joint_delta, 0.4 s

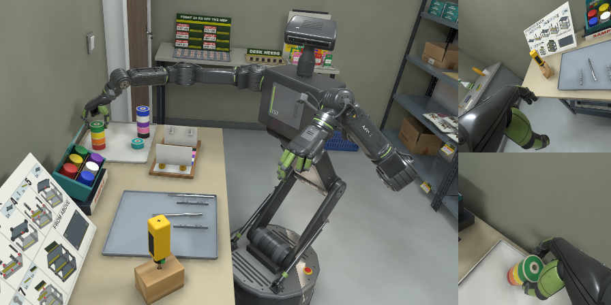R joints 83 49 -75 51 58 -65 42, 649 -508 956, 1 3 -100, 80 -60 -1, 49, tips 15 13 124, 24 77 125, 6 77 125, -10 43 56, -22 42 51. L joints 70 64 -30 114 72 -103 36, 449 332 1123, 1 -1 -100, -100 0 -1, 74, tips 15 -2 124, 24 -91 125, 7 -91 125, -10 -40 66, -21 -39 59. Torso joints 396. Base. Camera 1170 812 1652, -60 -62 -50, -75 66 9

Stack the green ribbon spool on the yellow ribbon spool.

R505501502503499493499513t500490500i500511500m500510500r500499502l501499501 L500500500500500500500501t500500500i500500500m500499500r500500500l500500501 B500500500
